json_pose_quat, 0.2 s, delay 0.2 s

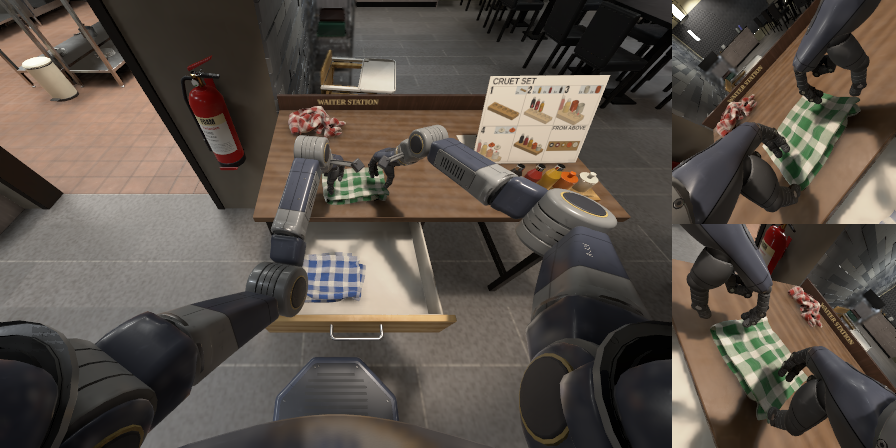R 681 -145 896, 0 0 -100, 86 51 0, 46, tips 15 17 124, 24 77 125, 6 77 125, -10 40 66, -21 39 60. L 658 4 898, 0 0 -100, -96 29 0, 47, tips 15 -16 124, 24 -78 125, 6 -77 125, -9 -40 66, -21 -39 60. Base. Head 0 54. Camera 108 -1 1452, 58 0 -81, 0 -100 0
{"right": {"position": [0.681, -0.145, 0.896], "rotation": [0.000, 0.494, 0.870, -0.002], "gripper": 0.046, "thumb": [0.015, 0.017, 0.124], "index": [0.024, 0.077, 0.125], "middle": [0.006, 0.077, 0.125], "ring": [-0.010, 0.040, 0.066], "little": [-0.021, 0.039, 0.060]}, "left": {"position": [0.658, 0.004, 0.898], "rotation": [0.000, 0.594, -0.804, 0.002], "gripper": 0.047, "thumb": [0.015, -0.016, 0.124], "index": [0.024, -0.078, 0.125], "middle": [0.006, -0.077, 0.125], "ring": [-0.009, -0.040, 0.066], "little": [-0.021, -0.039, 0.060]}, "base": [0.000, 0.000, 0.000], "head": [0.000, 0.949]}

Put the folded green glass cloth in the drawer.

{"right": {"position": [0.684, -0.144, 0.868], "rotation": [0.001, 0.490, 0.872, 0.004], "index": [0.024, 0.078, 0.125], "middle": [0.006, 0.078, 0.125], "little": [-0.021, 0.039, 0.059]}, "left": {"position": [0.665, 0.004, 0.870], "ring": [-0.010, -0.040, 0.066]}}
